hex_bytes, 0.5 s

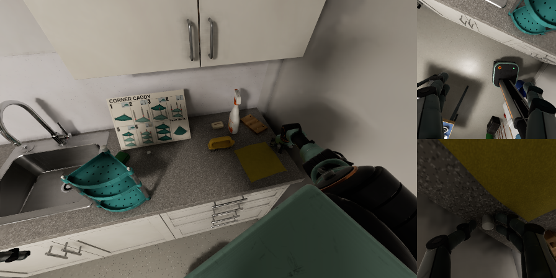R 424 762 626, 17 92 35, -90 0 43, 32, tips 0 -25 145, 12 24 146, -12 24 146. L -471 435 13, 0 100 0, 85 0 53, 126, tips 0 75 145, 12 -74 147, -12 -74 147. Base. Head -32 48. Camera 784, 0 74 67, 100 0 0

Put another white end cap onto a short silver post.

800800800800800800D558008537FF8007B47FE8007A4802800800800800800800000800800800800800800800800800800800800800800
